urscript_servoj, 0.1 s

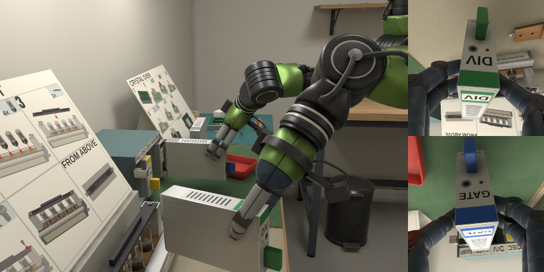R joints -21 -11 99 -48 -80 -51, 489 -177 963, 54 2 -84, 0 100 2, 28, tips 0 -22 144, 12 23 146, -12 23 147. L joints -1 -31 125 -35 -61 -91, 386 249 1020, 42 -15 -89, 34 94 0, 28, tips 0 24 145, 12 -22 146, -12 -22 146. Torso joints 833. Base. Camera 366 678 1286, 16 -94 -31, -99 -17 -2
servoj([-0.3681, -0.1890, 1.7328, -0.8425, -1.3951, -0.8882]) # right
rq_move(198) # right
set_thumb([0.000, -0.022, 0.144]) # right
set_index([0.012, 0.023, 0.146]) # right
set_middle([-0.012, 0.023, 0.147]) # right
servoj([-0.0210, -0.5335, 2.1766, -0.6036, -1.0665, -1.5896]) # left
rq_move(198) # left
set_thumb([0.000, 0.024, 0.145]) # left
set_index([0.012, -0.022, 0.146]) # left
set_middle([-0.012, -0.022, 0.146]) # left
set_torso([0.833])
set_base([0.000, 0.000, 0.0000])

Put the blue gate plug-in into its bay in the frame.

servoj([-0.3618, -0.1887, 1.7235, -0.8430, -1.3738, -0.8870]) # right
rq_move(228) # right
set_thumb([0.000, 0.011, 0.127]) # right
set_index([0.012, -0.005, 0.134]) # right
set_middle([-0.012, -0.008, 0.133]) # right
servoj([-0.0194, -0.5370, 2.1793, -0.6031, -1.0611, -1.5875]) # left
rq_move(229) # left
set_thumb([0.000, -0.011, 0.128]) # left
set_index([0.012, 0.007, 0.134]) # left
set_middle([-0.012, 0.010, 0.130]) # left
set_base([0.000, 0.000, 0.0001])
